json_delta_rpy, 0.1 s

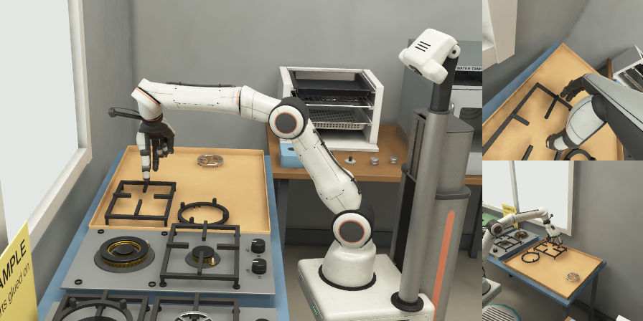R 627 -350 911, 2 15 -99, -16 -97 -16, 107, tips 21 2 177, 34 131 178, 9 130 178, -14 57 94, -31 55 84. Base. Camera 671 1443 1676, -17 -91 -38, -98 17 3

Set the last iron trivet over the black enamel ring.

{"arm": {"position": {"x": 1.4, "y": -9.3, "z": -13.4}, "rotation": {"roll": 0.1, "pitch": 0.0, "yaw": 0.1}}}
